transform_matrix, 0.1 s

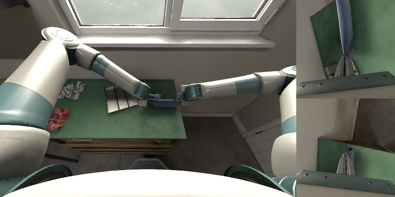R 572 -222 105, 48 -1 -88, -88 0 -48, 3. L 572 29 110, 48 0 -88, -88 1 -48, 4. Base. Head 0 52. Camera 132 -1 690, 61 0 -79, 0 -100 0
right matrix: -0.005 -0.877 0.481 0.572 -1.000 0.002 -0.006 -0.222 0.004 -0.481 -0.877 0.105; gripper: 0.003
left matrix: -0.007 -0.876 0.483 0.572 -1.000 0.007 -0.002 0.029 -0.002 -0.483 -0.876 0.110; gripper: 0.004
base: 0.000 0.000 0.000
head: 0.001 0.908

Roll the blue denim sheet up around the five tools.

right matrix: -0.004 -0.866 0.500 0.579 -1.000 0.002 -0.006 -0.223 0.004 -0.500 -0.866 0.106; gripper: 0.000
left matrix: -0.007 -0.865 0.502 0.577 -1.000 0.007 -0.001 0.029 -0.002 -0.502 -0.865 0.111; gripper: 0.001
head: 0.004 0.907
